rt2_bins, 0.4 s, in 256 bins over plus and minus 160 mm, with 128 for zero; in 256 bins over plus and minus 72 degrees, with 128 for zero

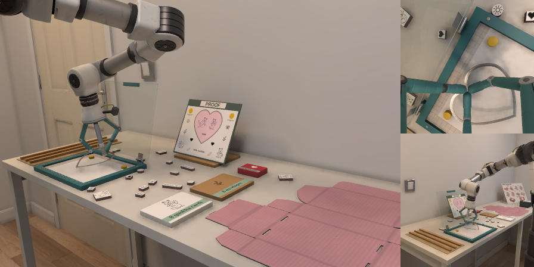R 380 -329 24, 12 -13 -98, -65 74 -18, 3, tips 0 -8 167, 7 4 167, -7 4 168. Base. Camera -866 -535 394, 97 -10 -23, -11 -99 -4

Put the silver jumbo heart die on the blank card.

0 129 127 120 129 129 130 255 128 128 128 128 128 128 128 128 128 128 128 128
